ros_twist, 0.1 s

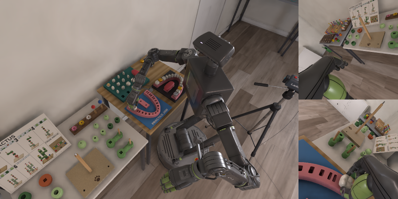R 451 -95 60, 0 1 -100, 69 72 1, 16, tips 15 25 124, 15 67 125, 6 45 63, -10 43 56, -22 42 51. L 334 487 327, 0 0 -100, -100 0 0, 96, tips 15 12 123, 21 -106 124, 4 -106 125, -13 -107 122, -28 -104 102. Base. Camera 487 647 1124, -12 -59 -80, -98 18 1

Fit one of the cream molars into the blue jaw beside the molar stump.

right_twist: {linear: {x: 0.001, y: -0.002, z: -0.022}, angular: {x: 0.00, y: 0.00, z: 0.00}}
right_gripper: {position: 0.000}
right_thumb: {thumb_x: 0.000, thumb_y: 0.000, thumb_z: 0.000}
right_index: {index_x: 0.000, index_y: 0.000, index_z: 0.000}
right_middle: {middle_x: 0.000, middle_y: 0.000, middle_z: 0.000}
right_ring: {ring_x: 0.000, ring_y: 0.000, ring_z: 0.000}
right_little: {little_x: 0.000, little_y: 0.000, little_z: 0.000}
left_twist: {linear: {x: 0.000, y: 0.000, z: 0.000}, angular: {x: 0.00, y: 0.00, z: 0.00}}
left_gripper: {position: 0.096}
left_thumb: {thumb_x: 0.000, thumb_y: 0.000, thumb_z: 0.000}
left_index: {index_x: 0.000, index_y: 0.000, index_z: 0.000}
left_middle: {middle_x: 0.000, middle_y: 0.000, middle_z: 0.000}
left_ring: {ring_x: 0.000, ring_y: 0.000, ring_z: 0.000}
left_little: {little_x: 0.000, little_y: 0.000, little_z: 0.000}
cmd_vel: {linear: {x: 0.000, y: 0.000}, angular: {z: 0.00}}
